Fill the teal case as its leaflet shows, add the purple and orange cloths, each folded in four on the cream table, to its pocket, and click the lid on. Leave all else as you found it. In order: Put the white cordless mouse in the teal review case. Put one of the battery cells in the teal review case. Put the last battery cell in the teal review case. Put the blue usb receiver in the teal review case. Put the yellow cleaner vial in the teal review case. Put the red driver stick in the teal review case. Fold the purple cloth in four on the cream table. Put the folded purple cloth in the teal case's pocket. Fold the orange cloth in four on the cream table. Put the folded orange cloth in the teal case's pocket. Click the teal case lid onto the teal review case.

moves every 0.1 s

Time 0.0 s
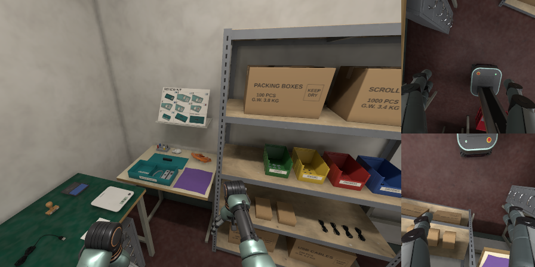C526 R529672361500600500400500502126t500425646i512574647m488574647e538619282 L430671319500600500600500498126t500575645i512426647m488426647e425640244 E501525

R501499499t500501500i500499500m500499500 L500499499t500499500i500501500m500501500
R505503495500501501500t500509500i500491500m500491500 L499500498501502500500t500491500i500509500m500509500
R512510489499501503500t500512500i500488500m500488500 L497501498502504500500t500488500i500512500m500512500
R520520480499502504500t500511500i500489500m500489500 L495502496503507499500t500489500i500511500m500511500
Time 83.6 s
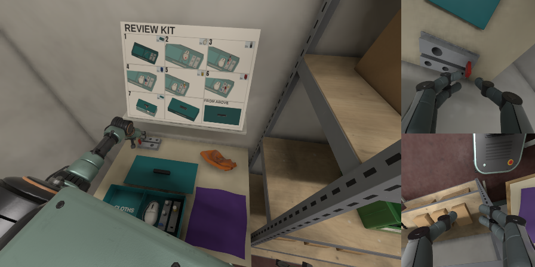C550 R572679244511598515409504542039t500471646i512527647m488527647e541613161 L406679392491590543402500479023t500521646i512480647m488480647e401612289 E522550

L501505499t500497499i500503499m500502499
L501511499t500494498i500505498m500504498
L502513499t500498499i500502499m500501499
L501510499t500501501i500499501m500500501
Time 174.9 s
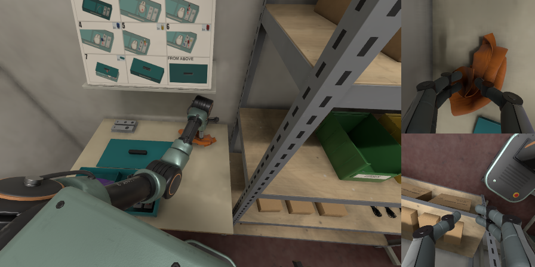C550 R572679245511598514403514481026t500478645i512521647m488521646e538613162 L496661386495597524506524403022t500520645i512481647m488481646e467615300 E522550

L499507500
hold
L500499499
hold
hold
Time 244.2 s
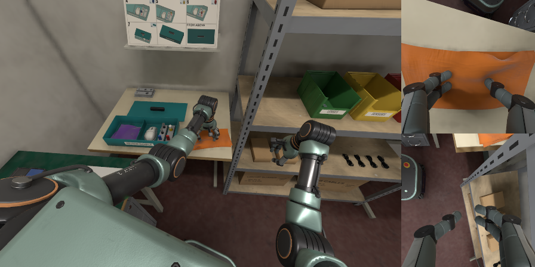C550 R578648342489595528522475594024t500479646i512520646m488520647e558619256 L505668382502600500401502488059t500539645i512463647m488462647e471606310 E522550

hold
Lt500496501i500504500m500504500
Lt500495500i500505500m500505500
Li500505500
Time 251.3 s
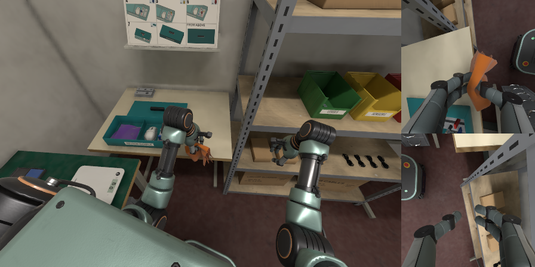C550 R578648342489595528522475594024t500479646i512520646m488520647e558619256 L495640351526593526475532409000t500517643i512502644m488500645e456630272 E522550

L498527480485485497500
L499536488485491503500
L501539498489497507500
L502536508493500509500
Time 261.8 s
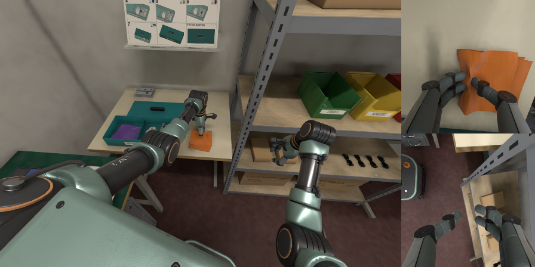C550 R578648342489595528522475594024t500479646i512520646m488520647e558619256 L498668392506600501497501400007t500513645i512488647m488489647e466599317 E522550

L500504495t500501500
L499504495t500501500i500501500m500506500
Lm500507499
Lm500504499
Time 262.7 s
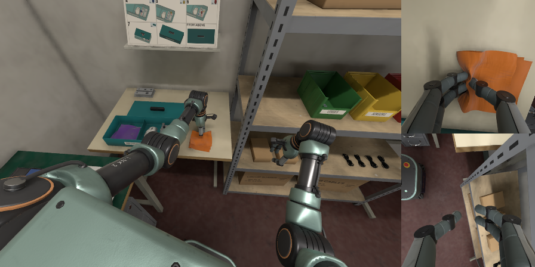C550 R578648342489595528522475594024t500479646i512520646m488520647e558619256 L498668391506600501497502400000t500509644i512492646m488493647e466600317 E522550

hold
hold
L499494494
L499484492
L499475491
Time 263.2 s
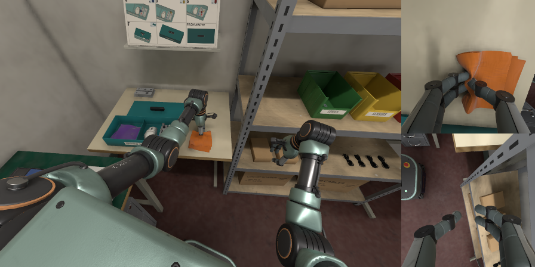C550 R578648342489596527522475594024t500479646i512520646m488520647e558619255 L498664389506600501497501400000t500507643i512494645m488493647e465602315 E522550

L498469490i500509496
L497468489
L497468488501500500500
L495467485503500499500
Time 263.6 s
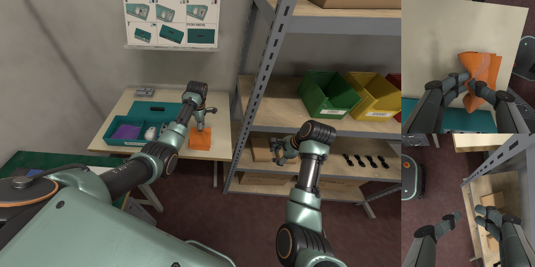C550 R578648342489595528522475594024t500479646i512520646m488520647e558619255 L497651385506600502497503400000t500507643i512494645m488493647e464606311 E522550

L492467483506500499500
L489467480511499498500
L489467478516499497500
L489473480515500498500
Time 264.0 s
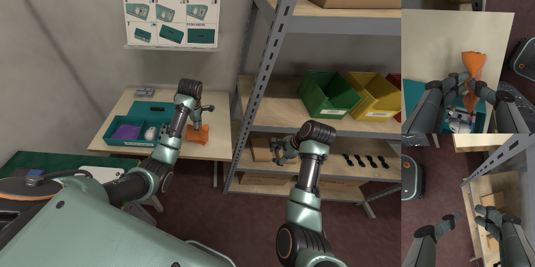C550 R578648342489595528522475594024t500479646i512520646m488520647e558619255 L493638378510597520499520402000t500507643i512494645m488493647e461616302 E522550

L490479484512500499500
L494488491507500500500
L498495496503500500500
hold
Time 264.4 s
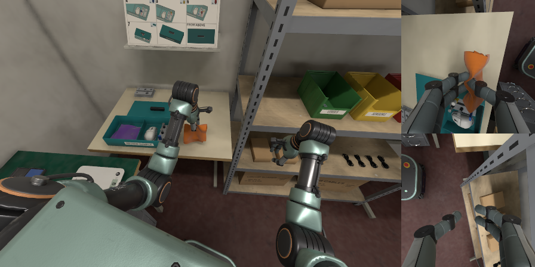C550 R578648342489595528522475594024t500479646i512520646m488520647e558619256 L491634375510595529499529404000t500507643i512494645m488493647e459620296 E522550

hold
hold
L500499499
hold
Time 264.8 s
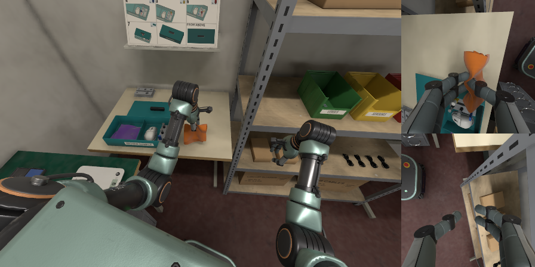C550 R578648342489595528522475594024t500479646i512520646m488520647e558619256 L491634375510595528499529404000t500507643i512494645m488493647e459620296 E522550

hold
hold
hold
hold
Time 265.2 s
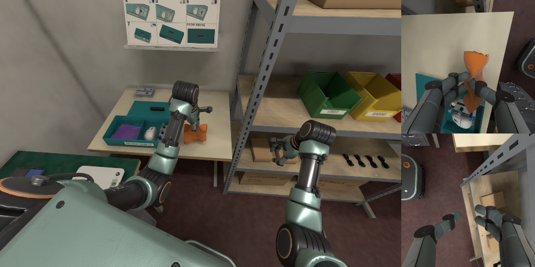C550 R578648342489595528522475594024t500479646i512520646m488520647e558619256 L491634375510595528499529404000t500507643i512494645m488493647e459620296 E522550

hold
hold
hold
hold
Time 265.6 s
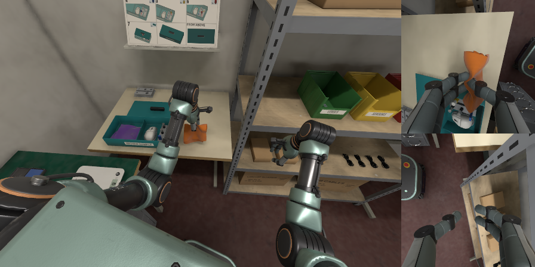C550 R578648342489595528522475594024t500479646i512520646m488520647e558619256 L491634375510595528499529404000t500507643i512494645m488493647e459620296 E522550

hold
hold
hold
hold
L490496492503500499500
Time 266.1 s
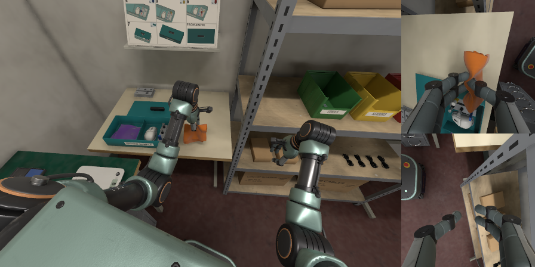C550 R578648342489595528522475594024t500479646i512520646m488520647e558619256 L491634375510595528499529404000t500507643i512494645m488493647e459620296 E522550

L479492484506500498500
L465490476505501496500
L457490472502502494500
L454491470
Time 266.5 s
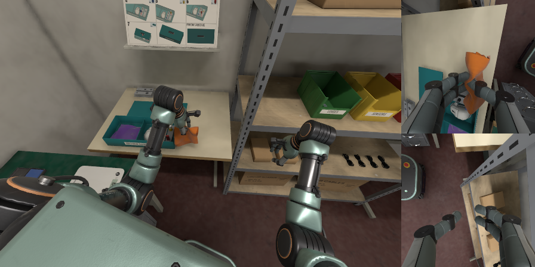C550 R578648342489595528522475594024t500479646i512520646m488520647e558619256 L478630367516593534499535406000t500507643i512494645m488493647e440625291 E522550

L455491470499501500500
L456492474500500504500
L456494479501499506500
L453496487499499508500
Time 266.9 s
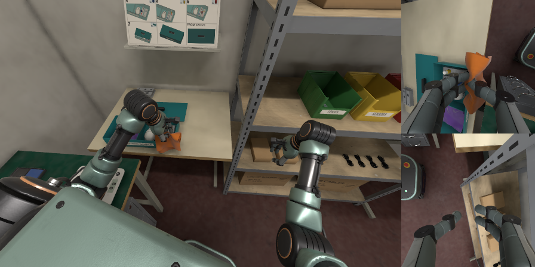C550 R578648342489595527522475594024t500479646i512520646m488520647e558619256 L462628357513593535498535406000t500507643i512494645m488493647e406616288 E522550

L450499495496499509500
L449500501495499510500
L451501503496499510500
L454501503495499509500
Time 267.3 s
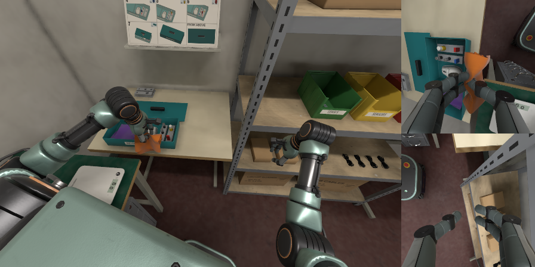C550 R578648342489596527522475594024t500479646i512520646m488520647e558619256 L439628356499595530494530405000t500507643i512494645m488493647e380590289 E522550

L451500503489499510500
L447500505483499510500
L445500506478499507500
L445502506477499501500
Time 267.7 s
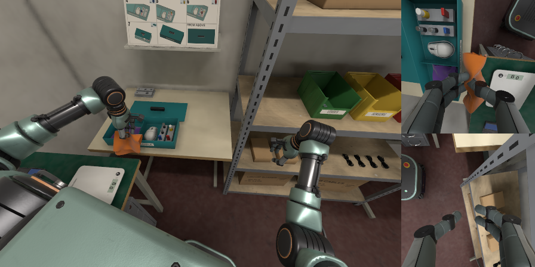C550 R578648342489595528522475594024t500479646i512520646m488520647e558619256 L417629359487599508493508401000t500507643i512494645m488493647e375578292 E522550

L447504505481500497500
L452510505488500497500
L463522508498500499500
L476531515506500499500
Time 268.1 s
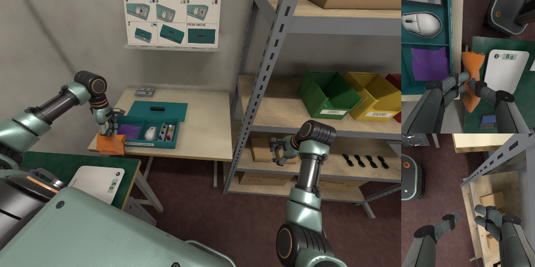C550 R578648342489595528522475594024t500479646i512520646m488520647e559619256 L398634362491599490494489401000t500507643i512494645m488493647e376577292 E522550

L487529524512501497500
L495521532513501494500
L499515536510500494500
L502513538507500495500
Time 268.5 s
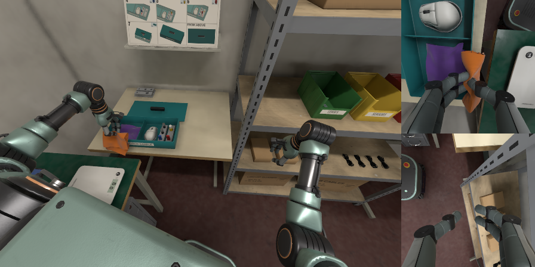C550 R578648342489595528522475594024t500479646i512520646m488520647e558619256 L395644372497600504493503400000t500507643i512494645m488493647e380586293 E522550

L503513538
L504513535502500499500
L504513532
L503514528
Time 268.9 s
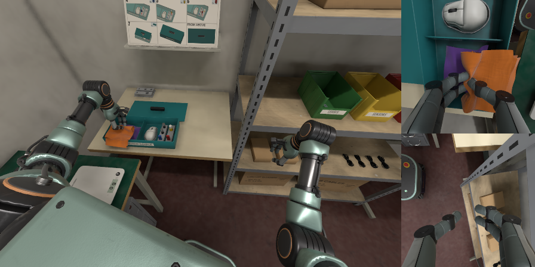C550 R578648342489596528522475594024t500479646i512520646m488520647e558619255 L396651389502600508493508401000t500507643i512494645m488493647e397596305 E522550

L503515525
L503514520
L502513517
L501509511500500501500
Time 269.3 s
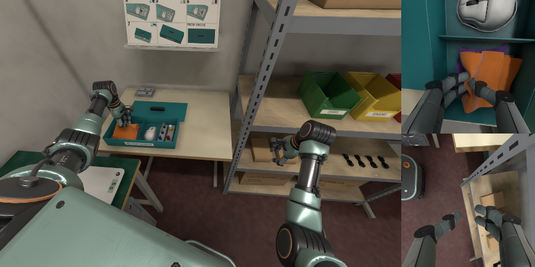C550 R578648342489596528522475594024t500479646i512520646m488520647e558619255 L396658399501600508493508401000t500507643i512494645m488493647e409594316 E522550

L501504504
hold
hold
hold
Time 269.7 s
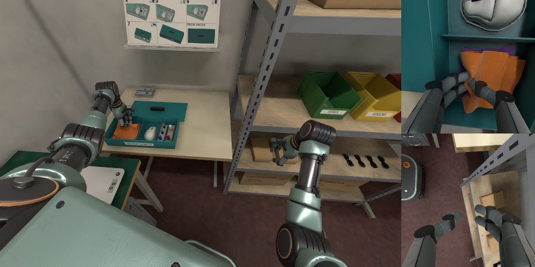C550 R578648342489595528522475594024t500479646i512520646m488520647e558619255 L396660400501600507493507401000t500507643i512494645m488493647e412592318 E522550

hold
hold
L502497498
hold
hold
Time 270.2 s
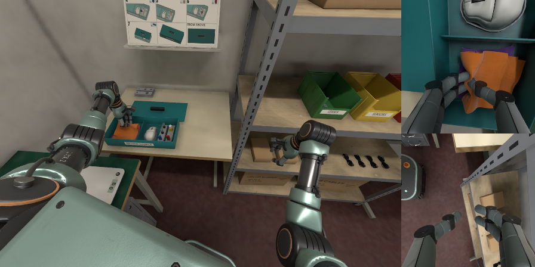C550 R578648342489595528522475594024t500479646i512520646m488520647e558619255 L397659400501600507493507401000t500507643i512494645m488493647e411592318 E522550

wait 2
Lt500494497i500504498m500508496
Lt500504500i500495500m500497498
Lt500512502i500488502m500489500
Lt500513503i500487502m500487501
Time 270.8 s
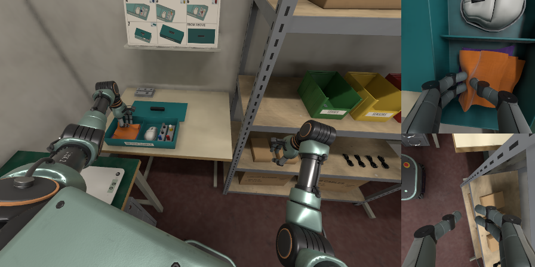C550 R578648342489595528522475594024t500479646i512520646m488520647e558619255 L397659400501600507493507401009t500514644i512487646m488488646e411592318 E522550

Lt500510502
Lt500504501m500495501
Lt500501500m500499500
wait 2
L501498498501500500500
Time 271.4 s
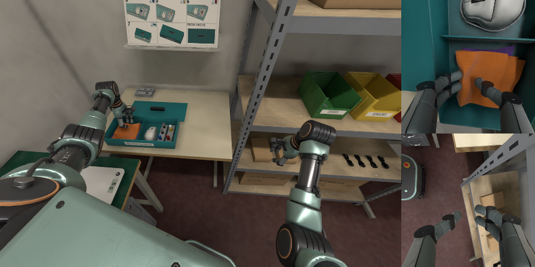C550 R578648342489595528522475594024t500479646i512520646m488520647e558619255 L397659400501600507493507401022t500520646i512481647m488481647e411592318 E522550

L499495502503500500500
L497491506506500500500
L497486508508500499500
L499482508509500499500
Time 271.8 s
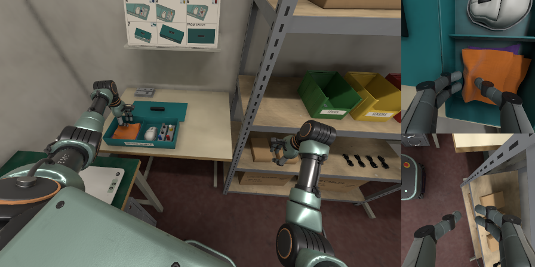C550 R578648342489595528522475594024t500479646i512520646m488520647e558619255 L396656403501599514493515401022t500520646i512481647m488481647e409593316 E522550

L503477508508500499500
L509474506507500500500
L518475500506500500500
L526479495506500500500
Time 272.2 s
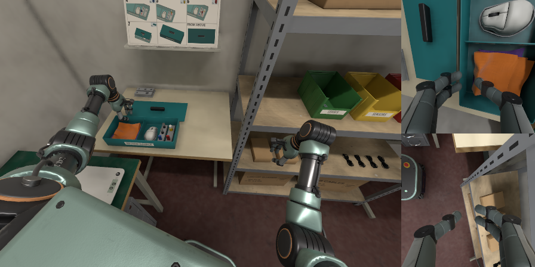C550 R578648342489596527522475594024t500479646i512520646m488520647e558619255 L399647406502597525493525403022t500520646i512481647m488481647e404595312 E522550

L527483492505500499500
L521486493504500499500
L512492496
L505497498
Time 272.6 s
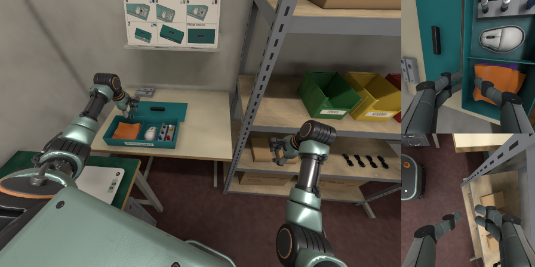C550 R578648342489595528522475594024t500479646i512520646m488520647e558619256 L408642404502595530493530405022t500520646i512481647m488481647e402597308 E522550

hold
hold
R501507489500501500500 L502498496t500503500i500497500m500497500
R502517477499502499500 L504498494t500506500i500494500m500494500
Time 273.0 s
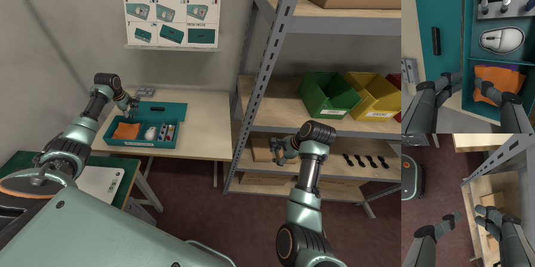C550 R578649341489596528523475594024t500479646i512520646m488520647e558619254 L409642404503595530493530405023t500521646i512480647m488481647e402598307 E522550

R504528465499503498500 L505498491
R504532459499503497500 L507497490
R504535453498503497500 L509498489
R503533453498503497500 L511499488
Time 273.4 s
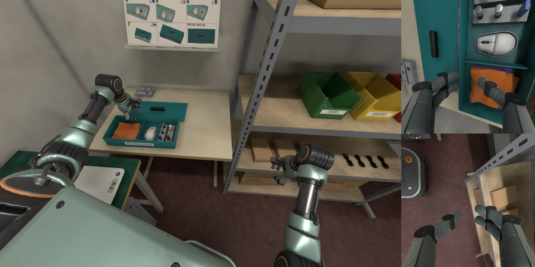C550 R580662325494596526526477594024t500479646i512520646m488520647e554627239 L411642401503595530493530405034t500526646i512475647m488475647e400599305 E522550

R502531451498503497500 L512500486499500501500
R501528449497502497500 L513501485
R500525447497502497500 L513501485499501500500
R500522447498501496500 L513501485
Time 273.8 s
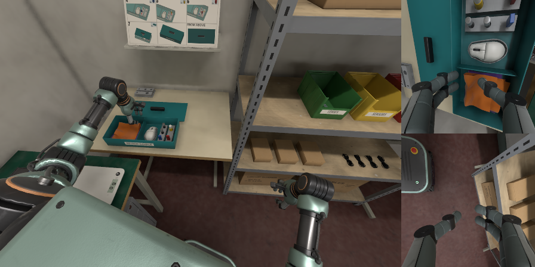C550 R580673307498597523528479594024t500479646i512520646m488520647e551632219 L416643396502596529493529405034t500526646i512475647m488475647e398601302 E522550

R498518446498501496500 L513500485499500500500
R496516443497500496500 L513501484499500500500
R495511443497500496500 L512500484
R494508442497499496500 L511501484499501500500
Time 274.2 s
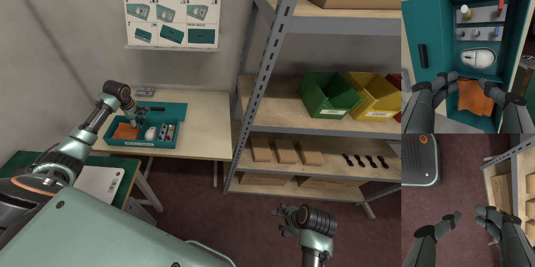C550 R579681282504598519527480594024t500479646i512520646m488520647e546631197 L421643390502596528492528404034t500526646i512475647m488475647e396602299 E522550

R493503443497499496500 L510500486
R492500443498498497500 L510500487499500500500
R490495443498498497500 L508500489499500500500
R490492445498497497500 L506500491
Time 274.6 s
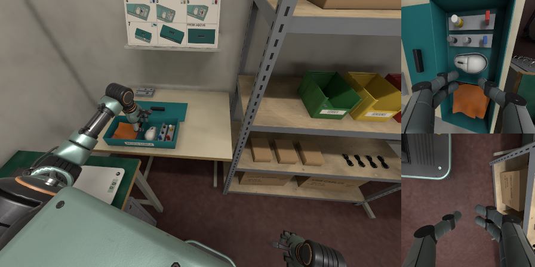C550 R575681258509598516524482595024t500479646i512520646m488520647e542622174 L425644385502596527492527404034t500526646i512475647m488475647e396603296 E522550

R491491456498497497500 L505499493
R493493468498498498500 L504499495
R497496483
L501500499499500500500
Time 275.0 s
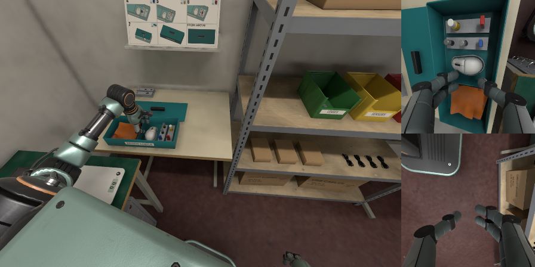C550 R572679246512598515521483596024t500479646i512520646m488520647e540614162 L427644383502596527492527404034t500526646i512475647m488475647e396604296 E522550

hold
R500500500
hold
hold
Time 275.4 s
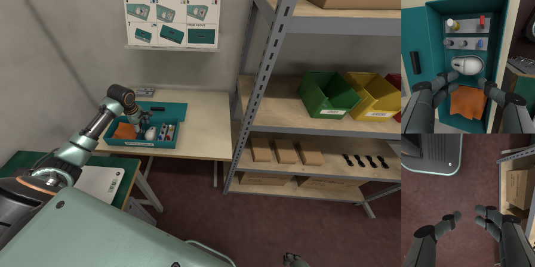C550 R572679245511598514521484596024t500479646i512520646m488520647e539613162 L426644383502597526492526404034t500526646i512475647m488475647e396604296 E522550

hold
hold
R501500499
R502501499
hold
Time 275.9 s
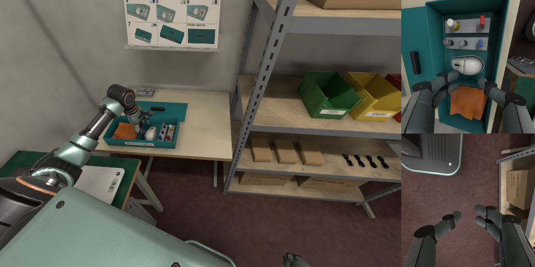C550 R572679245512598514521484596024t500479646i512520646m488520647e540614162 L426644383502597526492526404034t500526646i512475647m488475647e396604296 E522550

hold
hold
B503501500
B514505501
